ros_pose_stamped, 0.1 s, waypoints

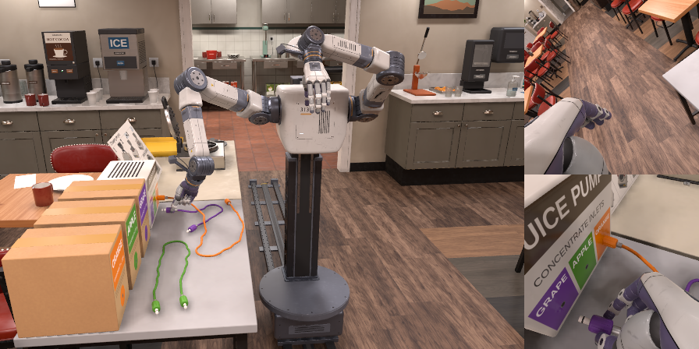R 353 -575 64, 26 -48 -84, -96 -8 -25, 7, tips 17 30 124, 18 59 126, 7 45 63, -10 43 56, -22 42 51. L 516 -98 474, 0 0 -100, -100 0 0, 96, tips 15 12 123, 21 -106 124, 4 -106 125, -13 -107 122, -28 -104 102. Base. Camera 1918 -373 739, -94 8 -33, 9 100 0
right_pose: {position: {x: 0.3533, y: -0.5748, z: 0.0643}, orientation: {x: 0.684, y: -0.671, z: 0.274, w: 0.086}}
right_gripper: {position: 0.0073}
right_thumb: {thumb_x: 0.0171, thumb_y: 0.0298, thumb_z: 0.1243}
right_index: {index_x: 0.0178, index_y: 0.0595, index_z: 0.1257}
right_middle: {middle_x: 0.0067, middle_y: 0.0447, middle_z: 0.0630}
right_ring: {ring_x: -0.0104, ring_y: 0.0429, ring_z: 0.0556}
right_little: {little_x: -0.0219, little_y: 0.0417, little_z: 0.0507}
left_pose: {position: {x: 0.5164, y: -0.0982, z: 0.4736}, orientation: {x: -0.707, y: 0.707, z: 0.000, w: 0.000}}
left_gripper: {position: 0.0960}
left_thumb: {thumb_x: 0.0150, thumb_y: 0.0120, thumb_z: 0.1231}
left_index: {index_x: 0.0211, index_y: -0.1056, index_z: 0.1242}
left_middle: {middle_x: 0.0040, middle_y: -0.1062, middle_z: 0.1253}
left_ring: {ring_x: -0.0126, ring_y: -0.1069, ring_z: 0.1215}
left_little: {little_x: -0.0282, little_y: -0.1044, little_z: 0.1022}
base: {forward: 0.0000, left: 0.0000, turn_left: 0.000}

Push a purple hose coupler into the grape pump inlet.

right_pose: {position: {x: 0.3510, y: -0.6007, z: 0.0543}, orientation: {x: 0.659, y: -0.696, z: 0.272, w: 0.089}}
right_gripper: {position: 0.0000}
right_thumb: {thumb_x: 0.0211, thumb_y: 0.0508, thumb_z: 0.1173}
right_index: {index_x: 0.0193, index_y: 0.0397, index_z: 0.1179}
right_middle: {middle_x: 0.0067, middle_y: 0.0448, middle_z: 0.0630}
right_ring: {ring_x: -0.0097, ring_y: 0.0423, ring_z: 0.0562}
right_little: {little_x: -0.0212, little_y: 0.0407, little_z: 0.0514}
left_pose: {position: {x: 0.5162, y: -0.0983, z: 0.4737}, orientation: {x: -0.707, y: 0.707, z: 0.000, w: 0.000}}
